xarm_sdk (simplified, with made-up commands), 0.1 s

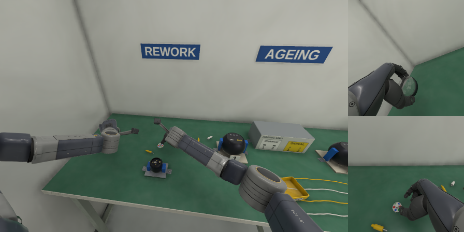R 666 155 843, 18 53 -83, 95 -32 0, 15, tips 15 26 125, 15 68 126, 7 44 74, -10 40 66, -21 39 59. L 625 412 899, 44 30 -85, -69 -49 -53, 51, tips 15 -12 124, 24 -79 125, 6 -79 125, -10 -43 56, -22 -41 51. Base. Camera 122 16 1374, 82 13 -56, 16 -99 0
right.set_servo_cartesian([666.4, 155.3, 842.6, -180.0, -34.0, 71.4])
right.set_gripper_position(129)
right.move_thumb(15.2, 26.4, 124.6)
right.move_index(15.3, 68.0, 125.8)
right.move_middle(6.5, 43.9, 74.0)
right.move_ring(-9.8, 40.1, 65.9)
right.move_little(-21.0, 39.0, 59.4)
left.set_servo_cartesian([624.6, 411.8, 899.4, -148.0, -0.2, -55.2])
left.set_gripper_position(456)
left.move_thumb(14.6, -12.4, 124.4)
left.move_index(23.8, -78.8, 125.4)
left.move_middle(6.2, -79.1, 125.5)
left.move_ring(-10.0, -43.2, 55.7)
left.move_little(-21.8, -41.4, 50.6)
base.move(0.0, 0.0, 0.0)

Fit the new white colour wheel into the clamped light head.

right.set_servo_cartesian([666.7, 154.8, 843.2, -180.0, -34.0, 71.4])
right.set_gripper_position(132)
right.move_thumb(15.3, 26.3, 124.7)
right.move_index(15.2, 67.8, 125.8)
right.move_middle(6.5, 44.0, 74.2)
right.move_little(-21.6, 39.1, 58.9)
left.set_servo_cartesian([624.6, 411.7, 899.6, -147.9, -0.2, -55.2])
left.set_gripper_position(325)
left.move_thumb(16.7, -48.4, 115.4)
left.move_index(21.2, -60.0, 121.4)
left.move_middle(6.2, -60.2, 120.3)
left.move_ring(-10.3, -42.6, 55.7)
left.move_little(-21.4, -41.4, 50.5)
base.move(-0.1, 0.1, 0.0)
